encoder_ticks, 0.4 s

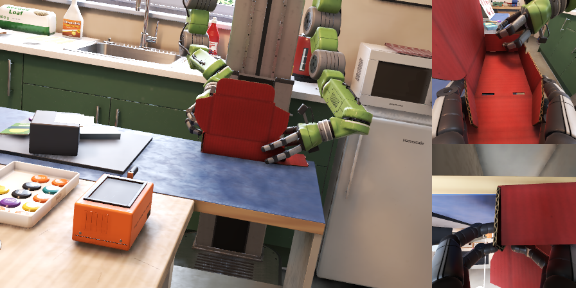R joints -25 -35 20 104 136 43 118, 471 -103 46, 85 4 -53, -5 100 0, 28, tips 18 -17 130, 18 27 131, -18 19 130, -18 -16 131. L joints 16 -12 44 45 101 -119 22, 447 80 27, 3 -89 -45, -100 -3 -1, 121, tips 18 68 149, 18 -69 149, -18 -67 149, -18 66 149. Torso joints 807. Base. Camera 1889 55 452, -95 -8 -29, -13 98 14
1761,1645,2274,3230,3599,2536,3392,28,18,-17,130,18,27,131,-18,19,130,-18,-16,131,2235,1910,2552,2556,3194,695,2293,121,18,68,149,18,-69,149,-18,-67,149,-18,66,149,807,0,0,2048

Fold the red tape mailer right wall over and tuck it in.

1759,1652,2273,3223,3590,2541,3400,25,18,-13,131,18,26,131,-18,13,131,-18,-12,131,2234,1914,2549,2552,3193,695,2294,118,18,66,150,18,-68,149,-18,-64,150,-18,63,150,807,0,0,2048
